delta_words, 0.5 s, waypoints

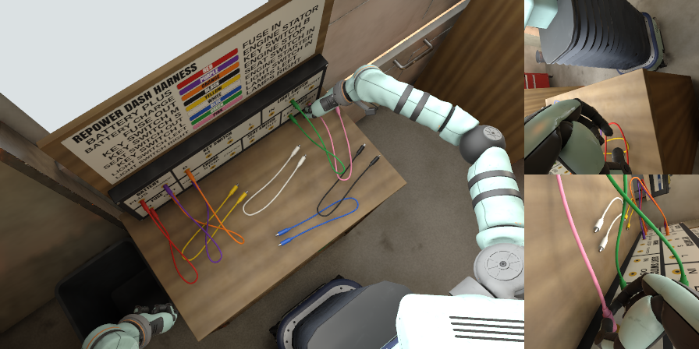R 134 1039 528, -26 87 43, -84 1 -54, 1, tips 15 28 90, 15 47 92, 5 38 53. L -236 930 2, -38 80 47, -91 -42 -2, 10, tips 14 -23 90, 14 -56 91, 5 -36 63. Base. Camera 1075, 0 95 31, 100 0 0

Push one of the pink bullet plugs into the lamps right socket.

R left 4 away 12 tipaway 0 close 1t502517491i504484488m500500500 L away 1 tipaway 0t500500500i499500500m499500499 B500500500
